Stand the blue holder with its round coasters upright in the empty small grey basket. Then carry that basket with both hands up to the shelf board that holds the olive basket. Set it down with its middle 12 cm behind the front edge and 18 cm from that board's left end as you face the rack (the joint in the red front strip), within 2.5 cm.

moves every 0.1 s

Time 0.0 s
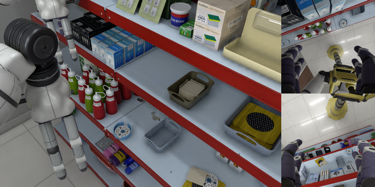C542 R441657375500600500458500591202t529383735i529616735m471616735r471384735e375622290 L411651502500600500542500409202t529617735i529383734m471383734r471617734e309625510

Rt500501500i500499500m500499500r500501500 Lt500499500i500501500m500501500r500499500
R501501500501495499500t500512500i500488500m500488500r500512500e505502493 L501502499500498500500t500488500i500512500m500512500r500488500
R503503500503488498500e514507482 L503505497500495500500e501501502
R506506500504482497500t500510500i500489500m500489500r500511500e524512473 L507508493501492499500t500489500i500511500m500511500r500489500e503503506
R509509500505480496500t500506499i500490499m500490499r500510499e528516470 L511512490501491499500t500494500i500511500m500511500r500489500e506505509
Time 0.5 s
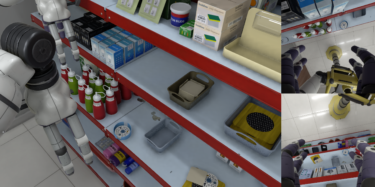C542 R442658375503600503445499583183t529395735i529604735m471604735r471396735e381625284 L413653501500600501548500412184t529605735i529395735m471395735r471605735e309625511

R511511500505478496500t500505500i500489500m500489500r500511500e524515471 L514516488501490499500t500495500i500511500m500511500r500489500e509507511
R513513501505477495500t500506500i500489500m500489500r500511500 L516520486500489499500t500495500i500511500m500511500r500489500e513510514
R515515501505475494500t500507500i500488500m500489500r500511500 L519523483500489499500t500493500i500511500m500511500r500489500e516512516
R518518501505474493500t500508500i500489500m500489500r500511500 L521527481500488498500t500492500i500511500m500511500r500489500e520514517
R521521501505473492500t500508500i500489500m500489500r500511500 L524529479500488498500t500492500i500511500m500511500r500489500e522515516
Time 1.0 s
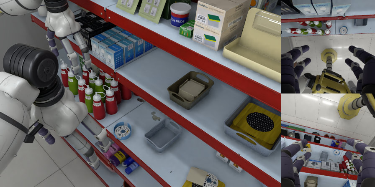C542 R451666376511598514412503547153t529407735i529585735m471586735r471414735e391632271 L423666492502600504567501426153t529593735i529414735m471414735r471586735e317630517

R523523502504472491500t500508500i500488500m500488500r500511500 L524530478499488498500t500492500i500511500m500511500r500489500e523515514
R523523503504471490500t500509500i500488500m500488500r500512500 L524529478499487498500t500492500i500512500m500512500r500489500e521511507
R524524503504471489500t500509500i500488500m500488500r500511500 L523529479499487498500t500491500i500512500m500512500r500488500
R524525501503471487500t500510500i500488500m500488500r500512500 L523529478499486498500t500491500i500512500m500512500r500488500e516506498
R524525501503470486500t500510500i500488500m500488500r500512500 L524529478499486497500t500490500i500512500m500512500r500488500e519508500
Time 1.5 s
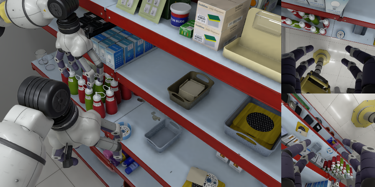C542 R464678378519594527402521495121t529421735i529568735m471568735r471431735e402643258 L435681481504600505584500445123t529580735i529431735m471431735r471569735e327635518

R524525502502469484500t500510500i500488500m500488500r500512500 L524530478499485497500t500490500i500512500m500512500r500488500e518507497
R525525502502469483500t500510500i500488500m500488500r500512500 L524530478499485497500t500490500i500512500m500512500r500488500e514503491
R523524501501469483500t500510500i500488500m500488500r500512500 L523529478500485497500t500491500i500512500m500512500r500488500e517504492
R524524502500469481500t500511500i500488500m500488500r500512500 L524529478500485497500t500489500i500512500m500512500r500488500e520508496
R525526503500469480500t500512500i500488500m500488500r500512500 L525531479499485496500t500489500i500512500m500512500r500488500e520508494
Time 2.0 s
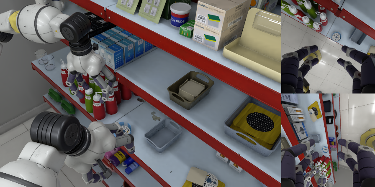C542 R477690381528587541432548444087t529437735i529550735m471550735r471449735e412657244 L448697469506600508596496471089t529564735i529449735m471449735r471551735e338638514

R524526502499470479500t500512500i500495500m500495500r500505500 L524530480499485496500t500488500i500512500m500512500r500488500
R523526501498471478500t500512500i500494500m500494500r500506500 L524528480499484496500t500488500i500512500m500512500r500488500
R523525502498472477500t500512500r500504500e511532476 L525528480499484496500t500488500i500513500m500512500r500487500e521508490
R524526503497472476500t500502499i500495499m500495499r500505499e510532477 L526529481500485496500t500487500i500511500m500511500r500488500e524512492
R525526503497472475500t500509498i500484496m500483496r500517496e509533478 L527531482499485496500t500487500i500506500m500506500r500494500e522510489
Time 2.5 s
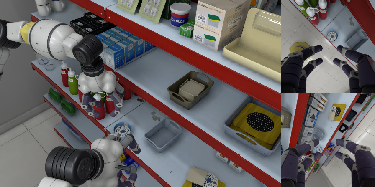C542 R488702382536577553487560421064t529453735i529543735m471543735r471457735e419674233 L460711460509599510600491498056t529547735i529465735m471465735r471535735e350642507

R524527502496474475500t500504499i500495499m500495499r500505499 L526529481499485496500t500487500i500504500m500505500r500496500
R523526501496475474500t500513498i500487497m500487497r500513497 L526529483499485496500t500499499r500498499
R523526502495477474500t500501501i500509502m500509502r500491502 L527529484499486496500t500494498i500512497m500512497r500488497
R525528503495478473500 L530530485499486496500t500495500i500501500m500501500r500499500
R525528503494479473500e505529485 L530529486499486496500t500490498i500510497m500510497r500491497e522513484
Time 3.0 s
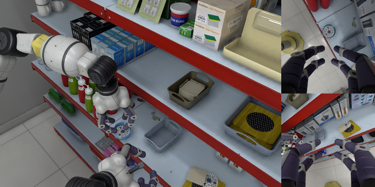C542 R501714385543564564549543424053t529459734i529538734m471538734r471461734e424690225 L474726451511599511596487525034t529534734i529475733m471475733r471525733e361647497

R524527502494480473500t500498501e503527486 L530529488500486495500t500484495i500518493m500518493r500482493e525519489
R523527503494481472500e503527487 L531528490500486495500t500500501i500496501m500495501r500504501
R524529503494483472500e504528489 L533529492499487495500
R524528502494484473500e503524491 L534527494499488496500
R522527503493485474500e504524493 L534526497499488496500e525526489
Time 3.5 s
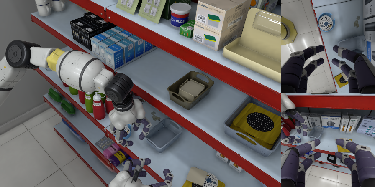C542 R513727387548550572583500445060t529457735i529542734m471542734r471457734e426703219 L491741446513598513586482548033t529530735i529471734m471471734r471529734e375657488

R521526503493487475500e504522495 L533523500500489496500e524528493
R520526503494489476500e503520495 L530521502500490495500i500499500
R517522502495490476500 L524516504500491495500
R514519502494491477500 L520510505499491496500r500501500
R512517502494492479500 L516508505500493497500
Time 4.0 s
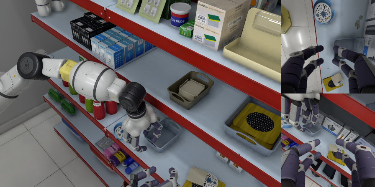C542 R523739389551536578582453468060t529457735i529542734m471542734r471457734e428713218 L506751447515598515573479565036t529531735i529470735m471469735r471530734e385668483

R510515502494493481500 L512506505500495497500e505507500
R507510500496495484500 L506503502500497497500e503504504
R505508500497497488500
R503506500498498493500
hold
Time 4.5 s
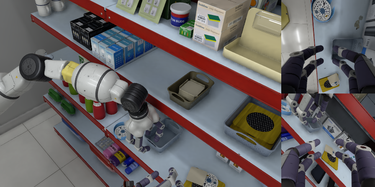C542 R526743389553529580571433477060t529457735i529542734m471542734r471457734e428717217 L508752448517597516570477568036t529531735i529470735m471469735r471531734e386671483

hold
hold
L501500501
L503503503502500499500
L506506505503500497500
L510510508505500495500e500502504
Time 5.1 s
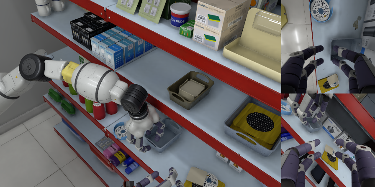C542 R526743389553529580571434477060t529457735i529542734m471542734r471457734e428717217 L509753450518597518570475567036t529531735i529469735m471469735r471531734e386671483

L513512512506500494500e502506508
L512516511504500495500e504508508
L510518509
L505517505498500501500
L503514502496500504500t500494500i500505500m500505500r500495500
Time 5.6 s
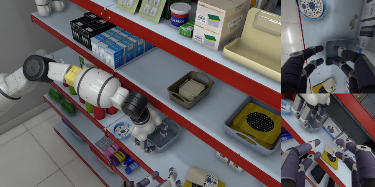C542 R526743389553530580571434477060t529457735i529542734m471542734r471457734e428718217 L515761455523595522568468566036t529531735i529469735m471469735r471531734e389675486

L502513501495500505500
L501513501495500505500t500494500i500505500m500505500
L501512502496500504500t500494500i500505500m500505500r500495500
L501509501497500503500t500494500i500505500m500505500r500495500
L501506500t500494500i500505500m500505500
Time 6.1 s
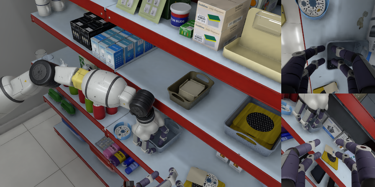C542 R526743389553530580571434477060t529457735i529542734m471542734r471457734e428717217 L515767455515598514570479568019t529521735i529477735m471476735r471524734e393683487

Lt500494500i500505500m500505500r500495500
Lt500494500i500505500m500505500r500495500
Lt500494500i500505500m500505500r500495500
Lt500494500i500505500m500505500r500495500
Lt500495500i500505500m500505500r500495500
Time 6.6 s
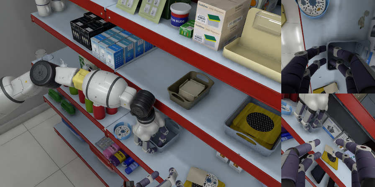C542 R526743389553530580571434477060t529457735i529542734m471542734r471457734e428717217 L515768455515598514570479568003t529512735i529484735m471483735r471517734e393683487

Li500505500m500505500r500495500
Lt500499499i500501500m500506500r500495500
L496500498m500500499r500495500
L491500494t500495498i500505498m500503498r500498499
L485500489t500492498i500509497m500506497r500494497
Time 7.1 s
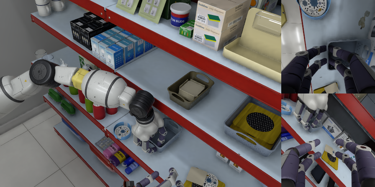C542 R526743389553530580572434477060t529457735i529542734m471542734r471457734e428717217 L514768454515598514570479568001t529511735i529485735m471486735r471512735e392682488

L479500484t500490496i500513494m500512495r500491495
R500500500 L473499480i500513495
L470499478
L471499479
L474500482
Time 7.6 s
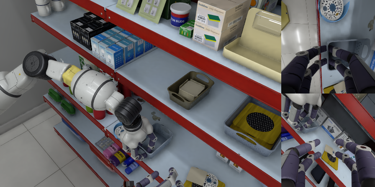C542 R526743389553529580571434477060t529457735i529542734m471542734r471457734e428717217 L500768444517597515570477568000t529509735i529486735m471488734r471512734e386673491

L480500486
L485500490
L492500494
hold
hold
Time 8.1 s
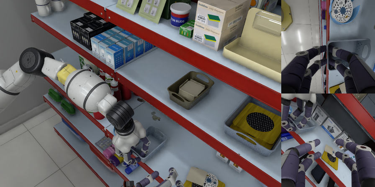C542 R526743389553530580571434477060t529457735i529542734m471542734r471457734e428717217 L494768439516598515570478568000t529509735i529486735m471488734r471511734e384670492

Lt500493497i500511496m500509497r500492497
Lt500497499i500505498m500504499r500496499
Lt500501500i500499500m500499500r500501500
Lt500503500i500497500m500497500r500503500
Lt500504500i500496500m500496500r500505500
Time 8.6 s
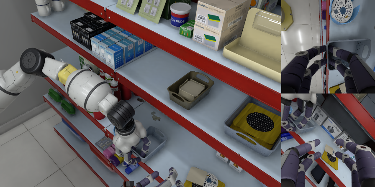C542 R526743389553530580571434477060t529457735i529542734m471542734r471457734e428717217 L494768439515598515570479568000t529511735i529485735m471486735r471513734e384670492

Lt500515500i500488500m500487500r500513500
Lt500519500i500484500m500483500r500517500
Li500488499m500487500r500513500
hold
Li500499500
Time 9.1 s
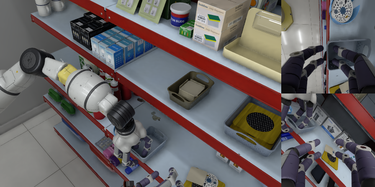C542 R526743389553530580571434477060t529457735i529542734m471542734r471457734e428717217 L494768439515598514570479568036t529531735i529469734m471470734r471530734e384670492

L500499500r500501500
L500495500500501500500
L499488499500503501500e497494497
L498476498501506501500
L496466496501508501500
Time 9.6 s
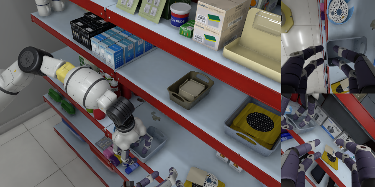C542 R526743389553530580571434477060t529457735i529542734m471542734r471457734e428717217 L493761439515598514574479563036t529531735i529469735m471470734r471530734e383668491

L492464502501511502500
L488468511501515503500
L483481521502518503500
L479495527502519503500
L477505531502519504500
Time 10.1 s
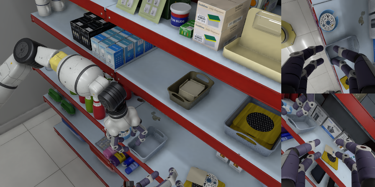C542 R526743389553529580571434477060t529457735i529542734m471542734r471457734e428717217 L485750447516598513591481538036t529531735i529469735m471469734r471530734e376663501

L478507532501519504500
L478506531501518505500
L478506532502518505500e485504533
L480507531502518505500e485504530
L483507530502518504500
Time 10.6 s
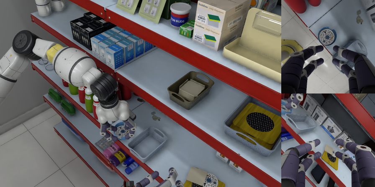C542 R526743389553529580571434477060t529457735i529542734m471542734r471457734e428718217 L474754463514598511599485504036t529531735i529469735m471469734r471531734e367665521

L485507530502518504500
L487508529502518504500
L489508528502518505500
L489509529502518505500
L491508527502517504500
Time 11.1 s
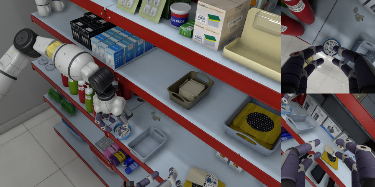C542 R526743389553529580571434477060t529457735i529542734m471542734r471457734e428717217 L467758478511599510595492471036t529531735i529469735m471469734r471531734e361670535

L492508524502515503500e491507517
L493505517502511502500
L495503512501507502500
L498502507501504501500
L500501503
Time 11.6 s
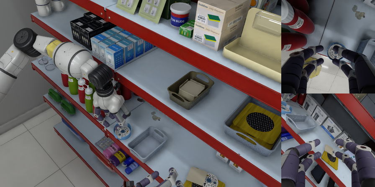C542 R526743389553530580571434477060t529457735i529542734m471542734r471457734e428717217 L465760485511599509589495455036t529531735i529469735m471469734r471531734e357673542

hold
hold
L503504499499500501500
L506509498498500502500t500496500i500504500m500504500r500496500
L506513498498500503500t500494498i500508498m500508498r500493498
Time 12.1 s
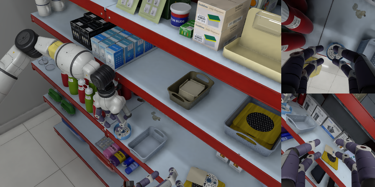C542 R526743389553530580571434477060t529457735i529542734m471542734r471457734e428717217 L466762484509599508589496456033t529529735i529471735m471471734r471529734e359675541

L504514498498500503500t500495500i500505500m500504500r500496500
L502514499498499502500t500496500i500504500m500504500r500496500
L501513501497499501500t500498499i500503499m500503499r500498499
L499510502496500501500t500490496i500515495m500514495r500486495
L497505503495501500500t500496501i500504501m500504501r500497501
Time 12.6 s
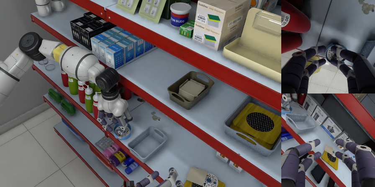C542 R526743389553530580572434477060t529457735i529542734m471542734r471457734e428717217 L466768484505600503590497456012t529520732i529483732m471482731r471519731e362680542

L498501502495500499500t500499502i500501502m500500502r500500502
L499501501495500499500t500507502i500493503m500498503r500507503
L500502501496500499500m500503501
hold
Lm500505500
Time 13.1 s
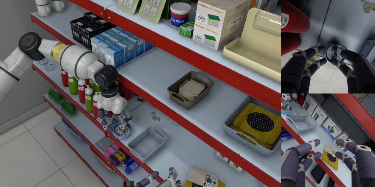C542 R526743389553529580571434477060t529457735i529542734m471542734r471457734e428717217 L466769484507600497590492456023t529526734i529477735m471483735r471524734e359682547

Lm500505500
Lm500505500
Lt500496499i500507498m500506498r500495499
Lt500488496i500519493m500517492r500483494
Lt500480492i500529487m500527485r500472488
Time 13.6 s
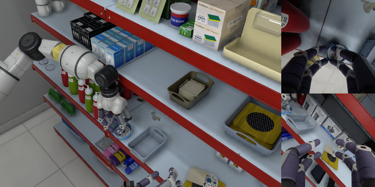C542 R526743389553530580571434477060t529457735i529542734m471542734r471457734e428717217 L466769484507600497590493456007t529520733i529487731m471489734r471519733e359682547

Lt500482492i500526487m500528484r500472487
Li500520490m500528485
Lt501487494
L500499500i500519491
L499494498
L499488496501498500500
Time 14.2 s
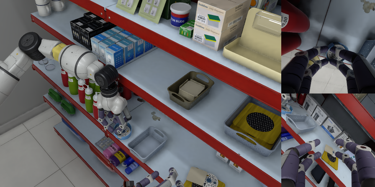C542 R526743389553530580572434477060t529457735i529542734m471542734r471457734e428717217 L466768484507600496590492456003t529518731i529490730m471490733r471518732e359682547

L499484493503496498500e498484490
L501482490504493497500
L502477485506490495500
L503475482507487494500
L504473479508485493500
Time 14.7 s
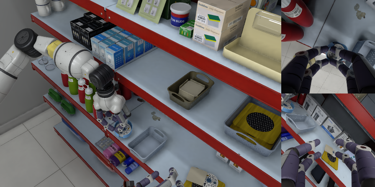C542 R526743389553530580572434477060t529457735i529542734m471542734r471457734e428717217 L467758478513599506595490470002t529518732i529490730m471492732r471518732e358672539

L506475478507484494500i500517492m500525487
L510480477505483495500
L515486478502482495500e510483466
L518493479500483496500e512489469
L520496480498483496500e514494471
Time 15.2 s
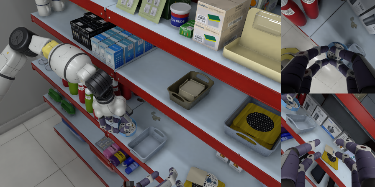C542 R526743389553530580572434477060t529457735i529542734m471542734r471457734e428717217 L473749468517597518598483500002t529518732i529490730m471492732r471517732e363662522

L521499480497482496500
L522500480497482496500
L521500480497482496500
L521499480497482495500
L522499481496482495500
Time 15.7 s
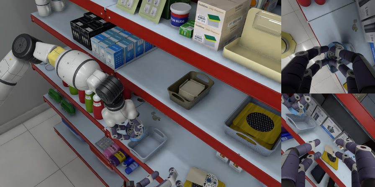C542 R526743389553530580572434477060t529457735i529542734m471542734r471457734e428717217 L484749458516597518592479533002t529518732i529490730m471492732r471517732e372662507

L522500481496483495500
L522501481497483495500
L521500481497483495500
L519499482497484496500
L516499485498487496500
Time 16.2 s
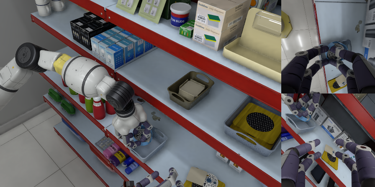C542 R526743389553530580572434477060t529457735i529542734m471542734r471457734e428717217 L494749449516597517577477559002t529518732i529490730m471492732r471517732e380666494

L512500489499491497500t501486494i499517493m499524488r499475489
L508499492499494497500
hold
hold
hold
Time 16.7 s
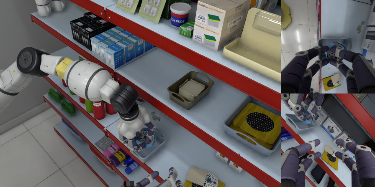C542 R526743389553530580571434477060t529457735i529542734m471542734r471457734e428718217 L499749445517597517568476569002t529518732i529491730m471492732r471517732e382667489

hold
R500500500 L503505502500500500500i499516492m499524488r499475488
L506511504
L508517507499500501500
L508518508498500501500
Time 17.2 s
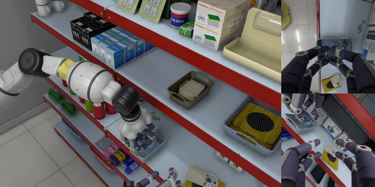C542 R526743389553530580572434477060t529457735i529542734m471542734r471457734e428718217 L501753446516597516568477569002t529518732i529491730m471492732r471518732e384669490

L507518508498500502500
L507516507498500502500
L506515505i499516492m499524488r499474488e506508500
L504512504499500501500i499516492m499524488r499474488e504506500
L503511503499500501500i499516493m499523488r499474488e504507501
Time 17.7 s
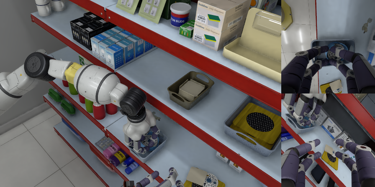C542 R526743389553529580571434477060t529457735i529542734m471542734r471457734e428718217 L504761449512598513569482570002t529518732i529491730m471492732r471517732e388676491

L503511503498500501500i499516493m499523488r499474488e504507503
L503510503498500501500i499516492m499523488r499474487
L502507502498500501500i499516492m499523488r499474487
L502507502499500501500i499516492m499523488r499474487
L502508502499500502500t501489495i499512494m499518491r499480491
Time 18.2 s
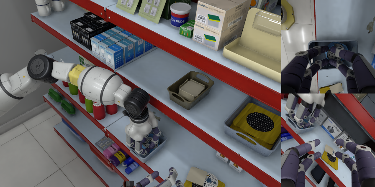C542 R526743389553530580571434477060t529457735i529542734m471542734r471457734e428718217 L505766450510599509570486571002t529518732i529491730m471492732r471517732e390680492

Lt500496498i500504498m500506497r500493497
Lt500501500i500499500m500499500r500501500
Lt500504500i500497500m500497500r500504500
Lt500505500i500495500m500496500r500506500
Li500496500
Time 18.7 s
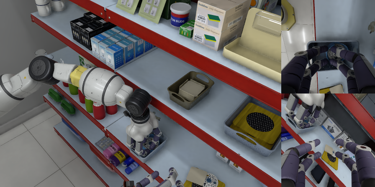C542 R526743389553530580571434477060t529457735i529542734m471542734r471457734e428718217 L505767450509599509570488571007t528521732i529488730m471489732r471520732e391681492

Lt500503500r500502500
L500500500t501501501i500493502m500489501r500501501
Lt501501502i500491503m500488502r500502502
L502499502499500501500t501502502i500490503m500489502r500503502
L503498503498500502500i500493502m500493501
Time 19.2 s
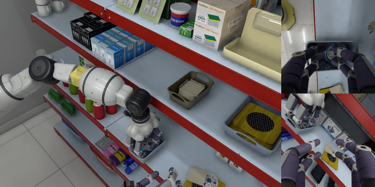C542 R526743389553530580571434477060t529457735i529542734m471542734r471457734e428718217 L505767451508599509570488571022t529525734i529478733m471476734r471525734e391681492

L503499503
Li500498501r500501500
Lr500502501
Lt500501501i500499501
L500499500
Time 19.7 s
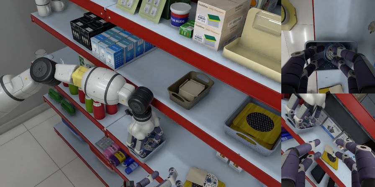C542 R526743389553530580571434477060t529457735i529542734m471542734r471457734e428718217 L506767451507600507570490571027t529526734i529473734m471473734r471527735e392683492

L499493499501500499500i500499500
L497485497502500497500
L492476492505500494500
L486472487508501492500
R499500501 L479468481512503491500
